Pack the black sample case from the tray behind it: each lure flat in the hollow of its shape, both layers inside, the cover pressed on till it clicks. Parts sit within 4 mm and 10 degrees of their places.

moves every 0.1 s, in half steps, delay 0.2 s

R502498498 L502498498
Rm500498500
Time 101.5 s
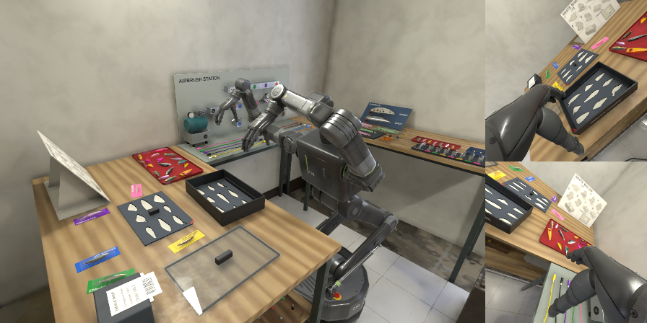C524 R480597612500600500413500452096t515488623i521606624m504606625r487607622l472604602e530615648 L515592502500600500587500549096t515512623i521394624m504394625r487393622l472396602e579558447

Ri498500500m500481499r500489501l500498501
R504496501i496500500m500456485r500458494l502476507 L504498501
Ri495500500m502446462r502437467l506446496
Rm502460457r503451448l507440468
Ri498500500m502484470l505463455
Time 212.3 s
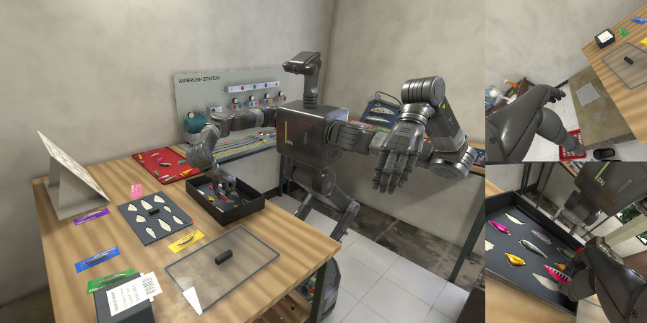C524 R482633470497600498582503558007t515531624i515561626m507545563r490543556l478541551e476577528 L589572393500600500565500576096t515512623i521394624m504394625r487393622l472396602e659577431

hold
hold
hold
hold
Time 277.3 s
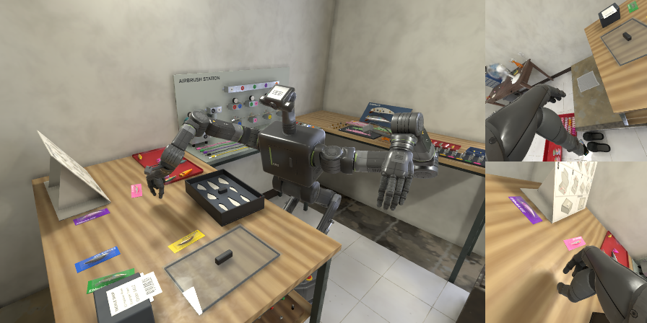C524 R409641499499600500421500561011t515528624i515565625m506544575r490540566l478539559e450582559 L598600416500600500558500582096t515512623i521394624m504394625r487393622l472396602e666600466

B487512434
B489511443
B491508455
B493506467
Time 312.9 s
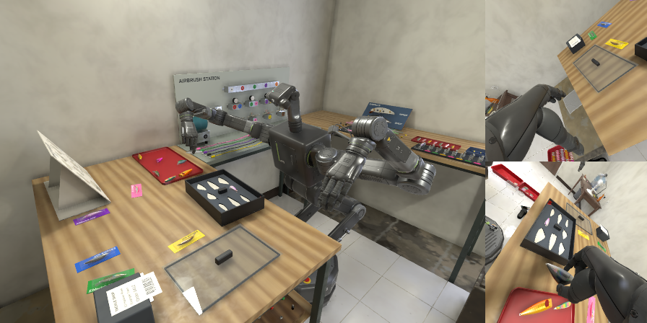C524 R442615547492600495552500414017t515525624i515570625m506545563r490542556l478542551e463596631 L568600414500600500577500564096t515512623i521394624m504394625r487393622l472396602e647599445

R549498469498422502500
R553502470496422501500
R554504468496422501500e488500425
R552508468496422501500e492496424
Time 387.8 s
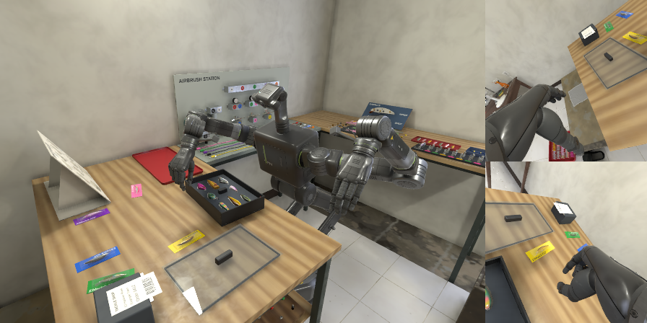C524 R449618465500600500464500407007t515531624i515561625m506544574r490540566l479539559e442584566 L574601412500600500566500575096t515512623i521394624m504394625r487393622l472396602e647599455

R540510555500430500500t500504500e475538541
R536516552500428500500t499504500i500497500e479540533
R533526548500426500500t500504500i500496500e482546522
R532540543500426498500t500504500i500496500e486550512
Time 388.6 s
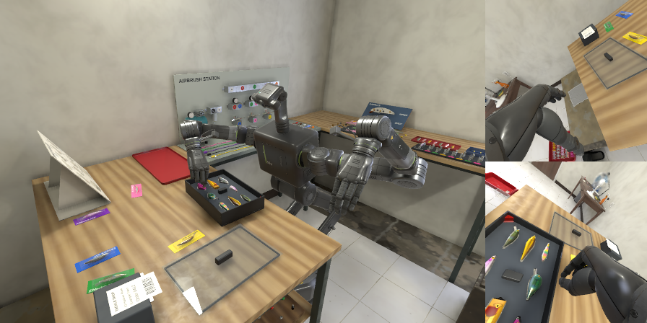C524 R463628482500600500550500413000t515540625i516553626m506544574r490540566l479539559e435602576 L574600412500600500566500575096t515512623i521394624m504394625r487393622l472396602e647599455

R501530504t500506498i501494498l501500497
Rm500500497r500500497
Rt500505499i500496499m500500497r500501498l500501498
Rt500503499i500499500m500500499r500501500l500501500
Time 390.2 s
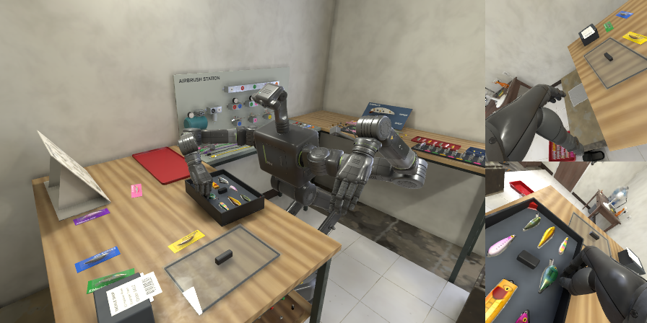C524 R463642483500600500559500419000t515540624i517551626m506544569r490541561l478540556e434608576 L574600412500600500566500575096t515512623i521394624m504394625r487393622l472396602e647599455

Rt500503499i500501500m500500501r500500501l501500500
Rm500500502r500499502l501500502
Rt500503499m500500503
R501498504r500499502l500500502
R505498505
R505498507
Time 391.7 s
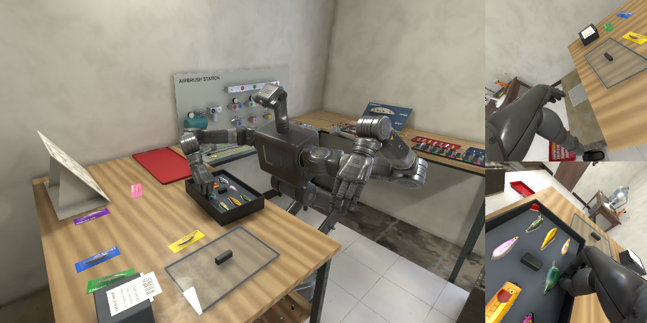C524 R465642484500600500559500419000t514539624i518550625m506544572r491540564l479540557e434608577 L574600412500600500566500575096t515512623i521394624m504394625r487393622l472396602e647599455

R525436522
R530440529502500500500
R528454527
R518472517
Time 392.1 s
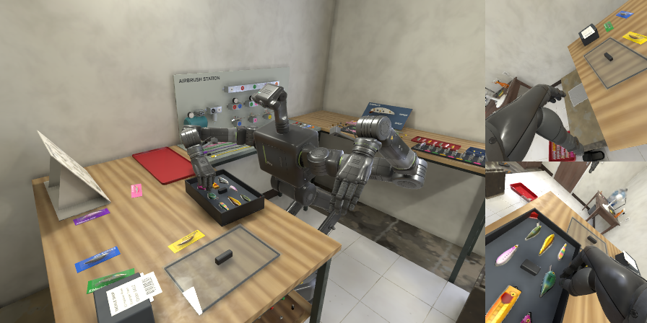C524 R468630487500600500559500419000t514539624i518550625m506544572r491540564l479540557e434602578 L574600412500600500566500575096t515512623i521394624m504394625r487393622l472396602e647599455

Ri500502500
hold
hold
hold
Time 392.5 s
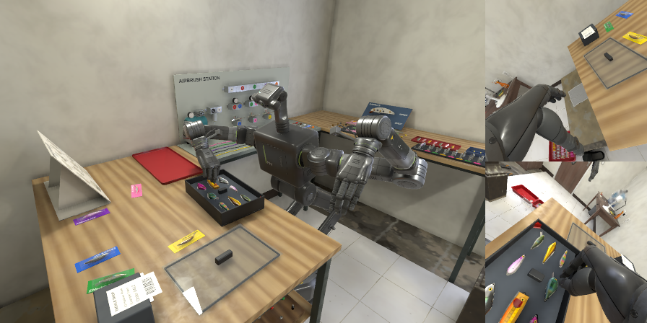C524 R470627489500600501559501419000t514539624i518550625m506544572r491540564l479540557e435600578 L574601412500600500566500575096t515512623i521394624m504394625r487393622l472396602e647599455

hold
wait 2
B500501502
B501506512
B502514528
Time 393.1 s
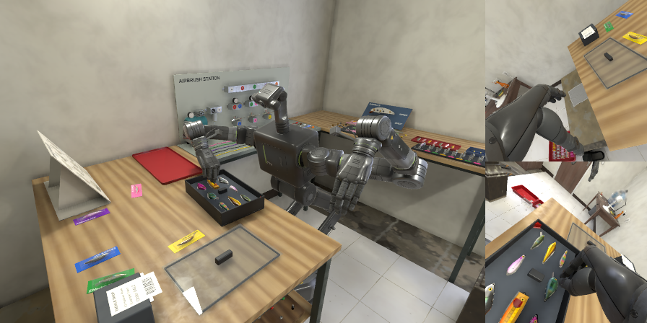C524 R471627489500600501559501419000t514539624i518550625m506544572r491540564l479540557e435600578 L574600412500600500566500575096t515512623i521394624m504394625r487393622l472396602e647599455

R504498499 B503521544
B503527556
B504532565
Rt500503498 B504532566
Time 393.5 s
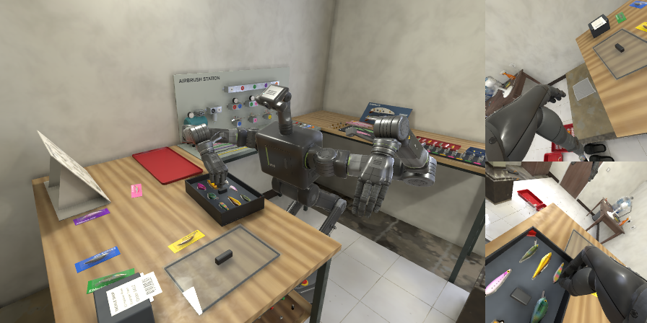C524 R488627467500600501570500429000t514539624i518550625m506544572r491540564l479540557e438600555 L601600406500600500554500584096t515512623i521394624m504394625r487393622l472396602e664599458

B503529561
Ri500501500 B503525552
Rt500505498i500500499m500500499r499501499l500500499 B503519539
Rm500500498r499501498l500500498 B501511522
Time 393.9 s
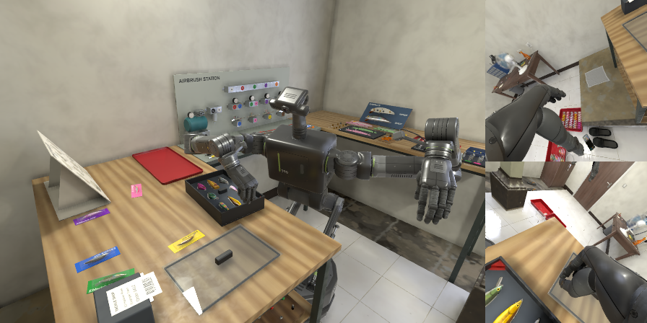C524 R513626445499600501582501442000t514538624i518550625m506544572r491540564l479540557e449600521 L636600405499600500538500592096t515512623i521394624m504394625r487393622l472396602e689599468

Rm500500497r500501498
Rr500500498
hold
Ri500501500r500500499
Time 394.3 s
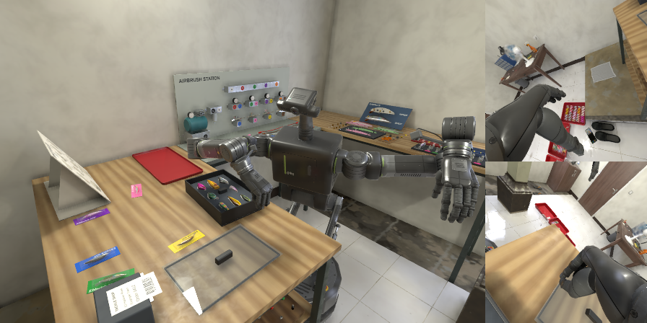C524 R516626443500600501583500444000t514539623i518549625m506544569r490541561l478540556e452600515 L639600405500600500536500593096t515512623i521394624m504394625r487393622l472396602e694599470

hold
hold
Rt500504499l500500499
hold
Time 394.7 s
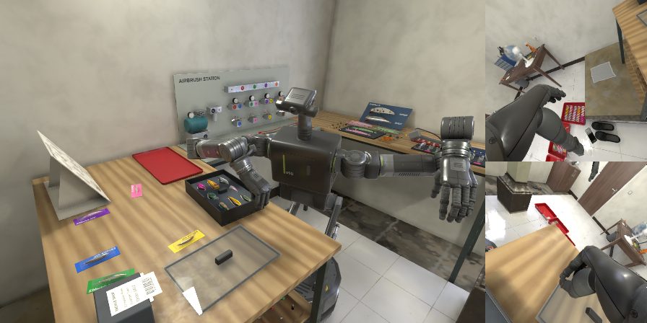C524 R516627442500600501583501444000t514539623i518549625m506544569r490541561l478540555e452600514 L640601405500600500536500593096t515512623i521394624m504394625r487393622l472396602e694599470

hold
hold
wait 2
Ri500502500
hold
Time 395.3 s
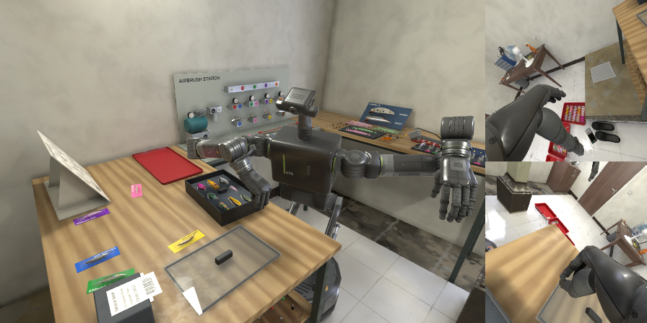C524 R516627443500600501583501444000t514538624i518550625m506544569r490541561l478540555e452600514 L640600405500600500536500593096t515512623i521394624m504394625r487393622l472396602e694599470

hold
Rt500501499i500505501
Rt500491502i500518504m500499511
Rt500473503i501539503m499507534r500500502l501500501
Rt500455500i505548499m499542552l501500502
Rt501460498i506540495m501556542r500500502l500500503
Ri505523495m501546519r500500502l500500503
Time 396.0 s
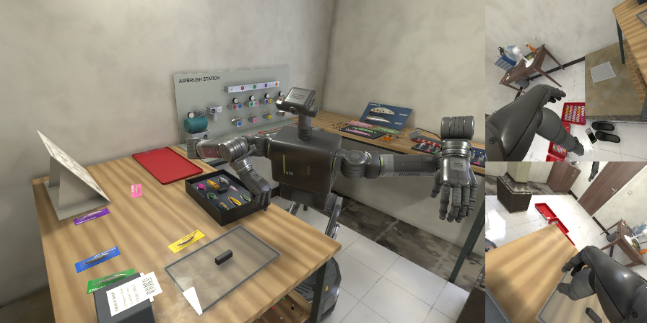C524 R516627443500600501583501444041t514512627i519583629m505553606r490541562l479540556e452600514 L640600405500600500536500593096t515512623i521394624m504394625r487393622l472396602e694599470

Rt501488497i502512496m501522502r500500502
Rt500496499i501504499m500513500r500500502
Rr500500502l500500501
R487496490500502500500t500505502i500495501m500491500
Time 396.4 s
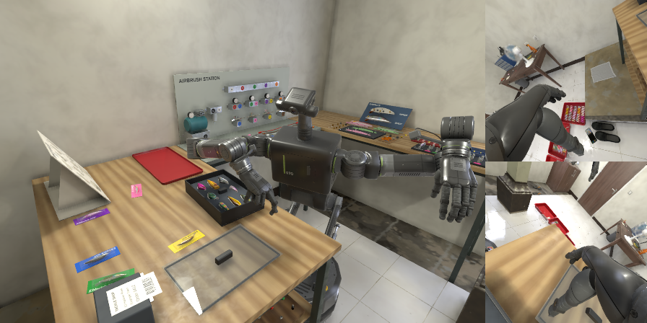C524 R516627443500600501583501444096t515487623i524606624m506604626r490541565l479540559e452600514 L640600405500600500536500593096t515512623i521394624m504394625r487393622l472396602e694599470

R465492466500504500500t500511502i500488502m500489500r500499501
R443488440500508500500t500511501i500486501m500490499
R425488421498514500500t500512501i500489500m500491500
R415494412498518500500t500508500i500490499m500488500e523494467
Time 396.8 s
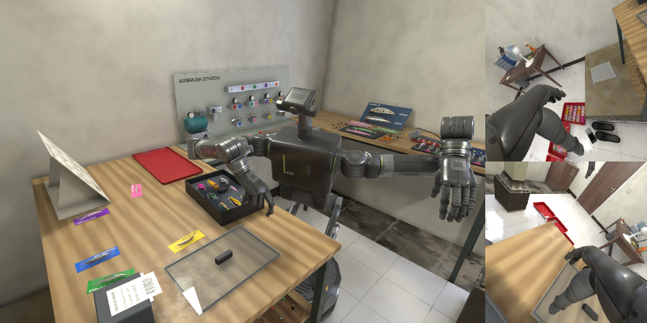C524 R508625434500600501581501441081t515497624i524592626m506593625r490540566l478540559e453600512 L640600405500600500536500593096t515512623i521394624m504394625r487393622l472396602e694599470

R409504407498520500500i500489500m500488500e528494462
R413520411498520502500t500503498i500488500m500488500
R418540414498520502500t500508499i500488500m500488500
R430554428500516502500t500512500i500488500m500488500
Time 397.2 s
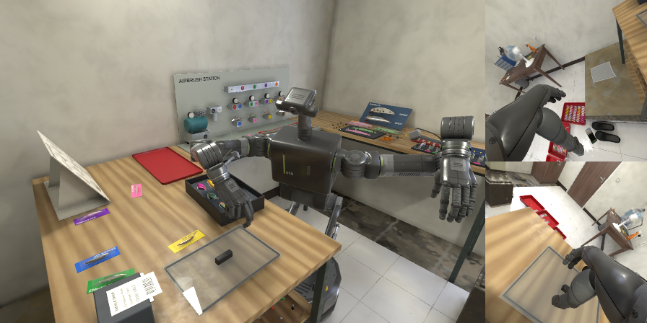C524 R493627418501600501573500432061t515504624i524580626m506579625r490540566l478540559e459600505 L640601405500600500536500593096t515512623i521394624m504394625r487393622l472396602e694600470

R444556445500512502500t500512500i500494500m500495500
R463542464498508502500t500512500i500495500m500496500
R484520485t500511500
Rt500501500i499497500m500497500
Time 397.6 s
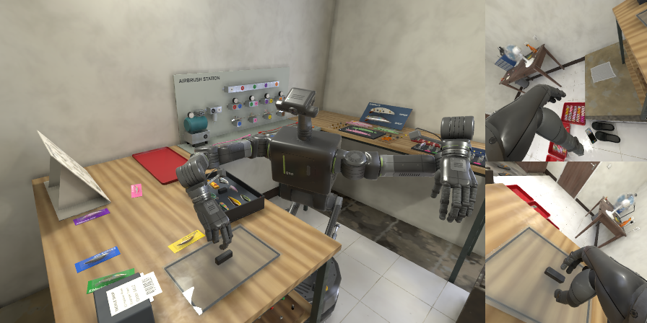C524 R481638406500600501567500425034t515520624i524569626m506569625r490540566l478540559e465605497 L640601405500600500536500593096t515512623i521394624m504394625r487393622l472396602e694600470

Rt500504499i499496499m500496499r500500498l501500498
R500498502t500503500i499500500m501500500r500501500l501499500
Rt500504500i500499500m500499500
Rt500500501i501502500m500502500r500500501
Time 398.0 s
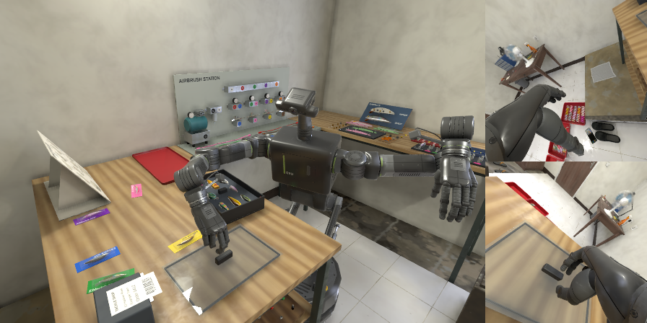C524 R481638406500600500567500425026t515524624i523566625m506566625r490540565l479539558e465605497 L640600405500600500536500593096t515512623i521394624m504394625r487393622l472396602e694600470

Rt500501500
Ri500501500
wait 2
R518508501
R534518501
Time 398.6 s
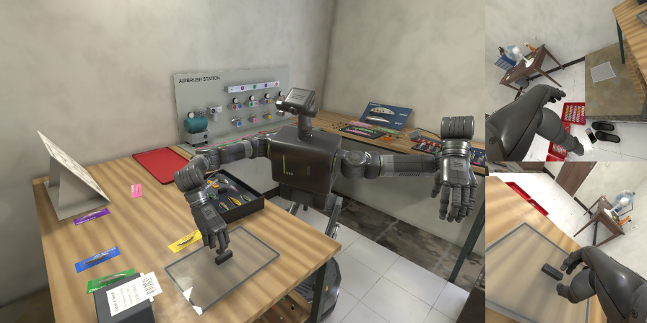C524 R481638405500600500567500425026t515526624i524567625m506567625r490540566l479539559e465605497 L640600405500600500536500593096t515512623i521394624m504394625r487393622l472396602e694600470

R532534501e500514500
R516542502e498516502
R506538503
R500528502t500502500i500498500m500498500
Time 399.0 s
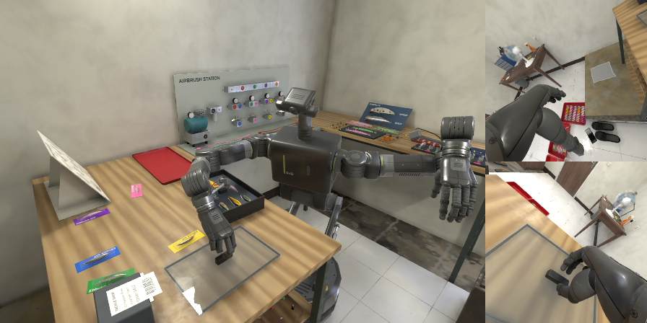C524 R487645405500600500567500425026t515526624i523567625m506567625r490540566l479539559e465608497 L640600405500600500536500593096t515512623i521394624m504394625r487393622l472396602e694599470

R498514502t500504500i500496500m500496500
R500506502t500504500i500496500m500496500
Rt500504500i500495500m500496500
Rt500504500i500495500m500495500
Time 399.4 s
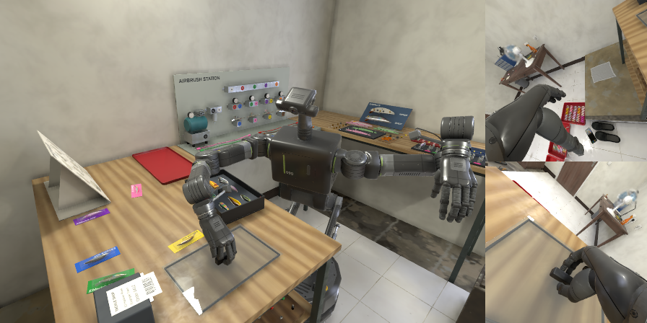C524 R487648405500600500567500425019t515530624i524563625m506564625r490540566l479539559e464610497 L640600405500600500536500593096t515512623i521394624m504394625r487393622l472396602e694599470

Ri500495500
Rt500501500i500499500m500500499
Rt500509497i499496498m500497498r500500499l500501499
R497492504t501517494i499492497m500493497r500500497l500500498
R499484504t502521492i498490496m499491496l500500497
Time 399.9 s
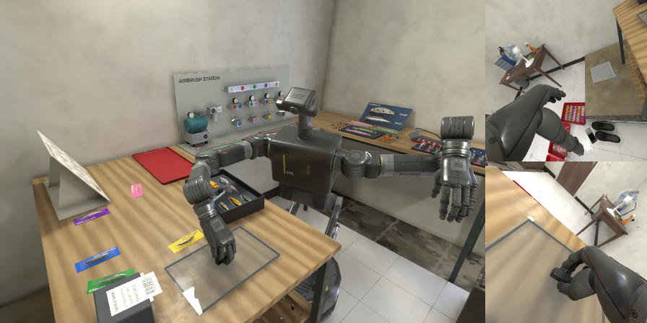C524 R487648405500600500567500425014t515532624i524561625m506561625r490540566l479539559e464610497 L640600405500600500536500593096t515512623i521394624m504394625r487393622l472396602e694599470

R500466502t502519493m499491496r500500497l501500497
R502448502t502519493i498489496m499490496r500500497
R500438502r500500497l501501498
R499442504500500498500r500500497l500500498
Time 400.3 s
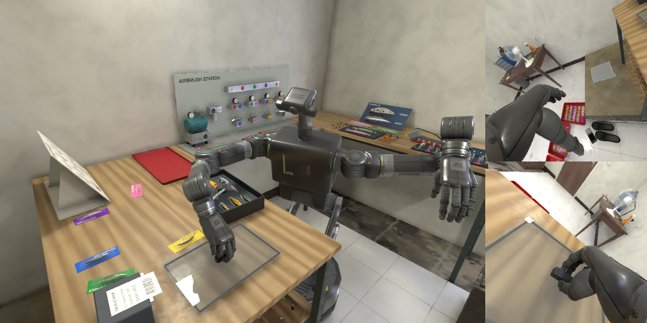C524 R487643405500600500567500425013t515533624i523561625m506561625r491540562l479539556e465608497 L640600405500600500536500593096t515512623i521394624m504394625r487393622l472396602e694599470

R499458504
Rr499500497l500500498
R500492502
hold
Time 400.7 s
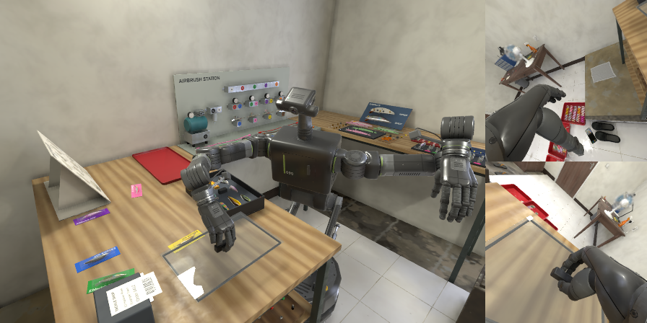C524 R487635405501600500567500425013t515533624i523561625m506561625r490540558l479539553e466604496 L640600405500600500536500593096t515512623i521394624m504394625r487393622l472396602e694599470

Rr500501499l500501499
hold
hold
Rr500501499l500501499
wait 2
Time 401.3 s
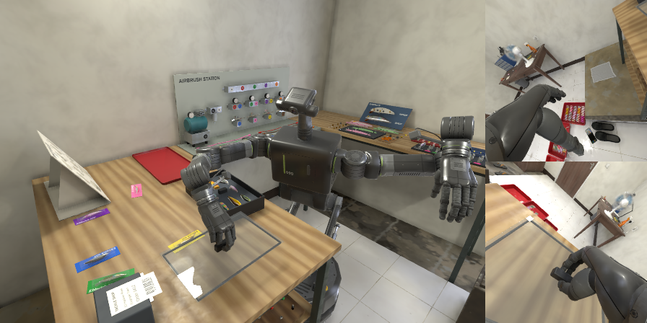C524 R487635405501600500567500425013t515533624i523561625m506561625r490541557l478541551e466604496 L640600405500600500536500593096t515512623i521394624m504394625r487393622l472396602e694599470

R500470510500494500500r500502499
R505446521498486500500
R513430545498478500500e490468515
R517438570500470500500e475474528
R521450584500464500500e468486537
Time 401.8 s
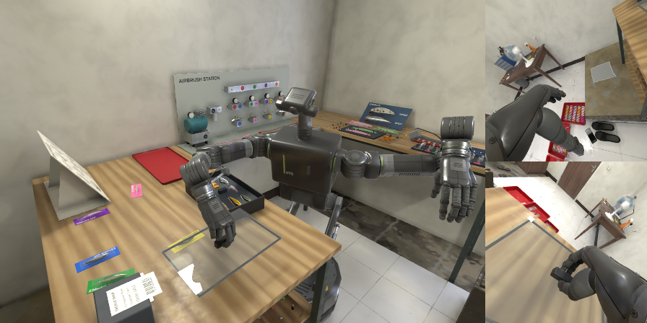C524 R487629407501600500571499430013t515533624i523561625m506561625r490543556l478541551e465600498 L640600405500600500536500593096t515512623i521394624m504394625r487393622l472396602e694599470

R522466591500460500500e468498535
R524480591500458500500e467506539
R524488589500458500500e472510534
R523494587500458498500e475514530
